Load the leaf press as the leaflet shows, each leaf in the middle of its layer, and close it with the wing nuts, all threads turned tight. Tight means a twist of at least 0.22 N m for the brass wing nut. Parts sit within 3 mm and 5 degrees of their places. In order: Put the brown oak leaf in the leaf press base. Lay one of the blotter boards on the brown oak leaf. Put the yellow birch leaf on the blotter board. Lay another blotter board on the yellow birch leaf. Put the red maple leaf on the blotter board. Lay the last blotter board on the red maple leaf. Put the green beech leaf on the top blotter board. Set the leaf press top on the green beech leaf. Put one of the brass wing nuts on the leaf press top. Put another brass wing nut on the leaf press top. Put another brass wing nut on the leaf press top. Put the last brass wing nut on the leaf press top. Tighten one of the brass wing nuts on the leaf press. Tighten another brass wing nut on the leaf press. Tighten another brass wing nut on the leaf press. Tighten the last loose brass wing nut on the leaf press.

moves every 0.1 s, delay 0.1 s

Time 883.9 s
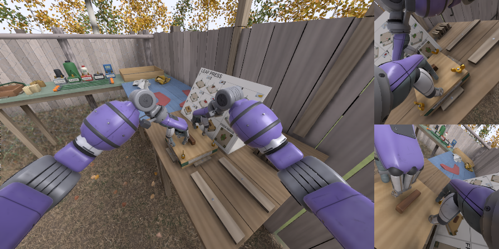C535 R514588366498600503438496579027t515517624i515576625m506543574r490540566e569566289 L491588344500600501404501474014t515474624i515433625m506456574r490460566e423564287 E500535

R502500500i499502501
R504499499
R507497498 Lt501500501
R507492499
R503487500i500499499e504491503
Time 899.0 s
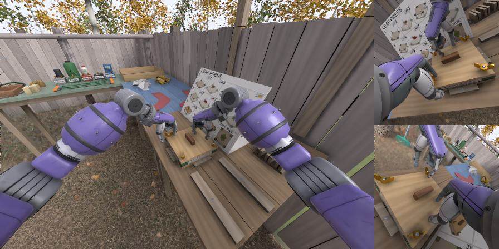C535 R515588358499600501418499557027t515517624i515576626m506543574r490540566e572566288 L479587352502600503429503429028t515482625i515421626m506456574r490460566e414565282 E500535

L478501499
Ri500502500 L479501510
L487501518
L496501523
L507501522
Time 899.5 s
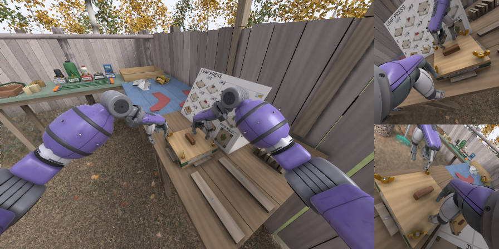C535 R515588358500600500418500557027t515518624i515576625m506543574r490540566e572566288 L470587352502600502429503429026t515482625i516425626m506456574r490460566e409564280 E500535

Rt501501500i500501500 L516502517
L522502507i499496500
L523501496
L517500486i500496499
L508501479
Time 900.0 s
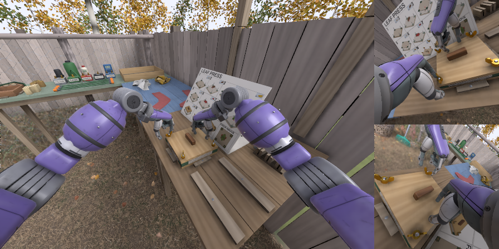C535 R515588358500600500418500557028t515517624i515576625m506543574r490540566e572566288 L477587357502600502430503429027t515482625i514424626m506456574r490460566e416563284 E500535

Rt501502500 L496501479
L486501484i501503500e480500487
L479501495i500504500
L477501504
L483501515
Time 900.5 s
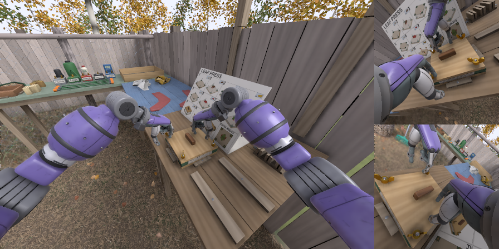C535 R515588358500600500418500557027t515517624i515576625m506543574r490540566e572566288 L474587349502600503429503429028t515482625i515422625m506456574r490460566e409565279 E500535

L491501522
L503501523
L512502520i499498501
L520502511
Ri500501501 L524501501i499496501
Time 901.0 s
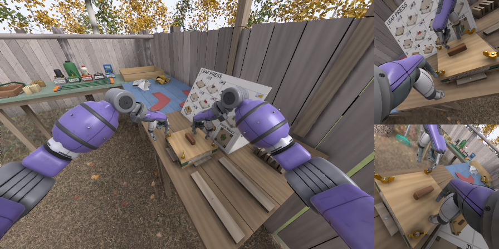C535 R515588359500600500418500557028t515517624i515576625m506543574r490540566e572566288 L472587358502600502429503429026t515482625i515427625m506456574r490460566e413563283 E500535

L520501490
L513501481i500498500
L501501479i501500500
L490501480
L480501489i501504500
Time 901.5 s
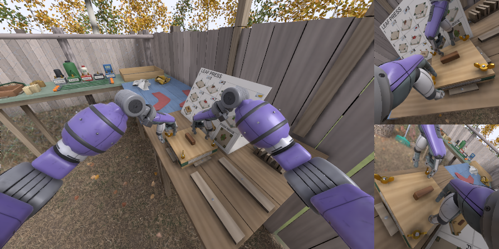C535 R515588358499600501418499557027t515517624i515576626m506543574r490540566e572566288 L479587352502600503429503429029t515482625i514420626m506456574r490460566e414565282 E500535

Rt501502501 L477501499
L481501511
L487501519
Rt501502500 L498500523
Ri500501500 L506501523
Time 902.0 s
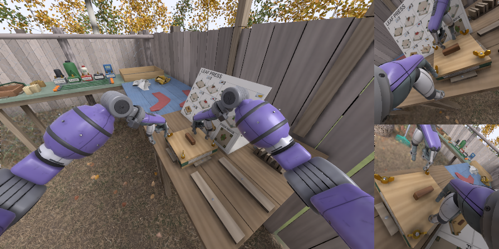C535 R515588359500600500418500557027t515518625i515576626m506543574r490540566e572566288 L470587351502600502429503429027t515482625i516424626m506456574r490460566e409564280 E500535

L513503515i498497500
L517503506i498495500
R500510500i500502500 L514502499
L510501496i499496500
Ri500502499 L506501497
